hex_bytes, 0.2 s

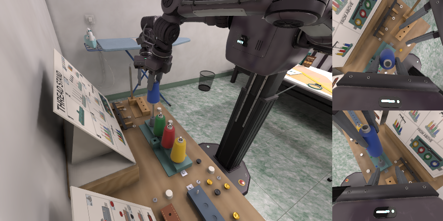R -72 342 664, 1 74 -67, -100 0 -2, 43. L -29 300 574, -18 98 10, 51 0 86, 43. Base. Camera 539, 4 60 80, 100 -7 0

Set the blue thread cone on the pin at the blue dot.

8008008008008008009B37DA804895800800800A80800800800
